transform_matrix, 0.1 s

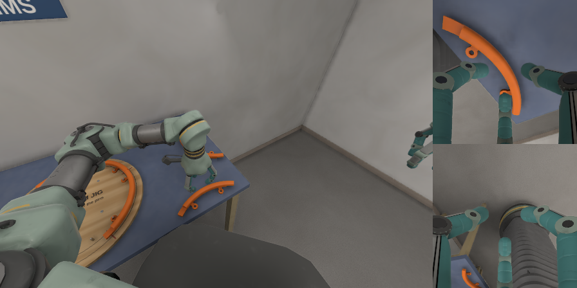R 522 -439 236, 0 0 -100, -100 -3 0, 46, tips 0 -32 147, 27 16 147, -27 16 147. L 409 165 77, 1 1 -100, 69 73 1, 46, tips 0 31 146, 27 -16 146, -27 -15 147. Base. Camera 106 19 569, 70 19 -69, 25 -97 0
right matrix: 0.027 -1.000 0.000 0.522 -1.000 -0.027 -0.004 -0.439 0.004 0.000 -1.000 0.236; gripper: 0.046; thumb: 0.000 -0.032 0.147; index: 0.027 0.016 0.147; middle: -0.027 0.016 0.147
left matrix: -0.727 0.686 0.006 0.409 0.686 0.727 0.011 0.165 0.003 0.012 -1.000 0.077; gripper: 0.046; thumb: 0.000 0.031 0.146; index: 0.027 -0.016 0.146; middle: -0.027 -0.015 0.147
base: 0.000 0.000 0.000

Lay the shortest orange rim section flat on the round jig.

right matrix: 0.027 -1.000 0.000 0.521 -1.000 -0.027 -0.004 -0.439 0.004 0.000 -1.000 0.236; gripper: 0.047; thumb: 0.000 -0.031 0.146
left matrix: -0.734 0.679 0.004 0.409 0.679 0.734 0.006 0.144 0.001 0.007 -1.000 0.060
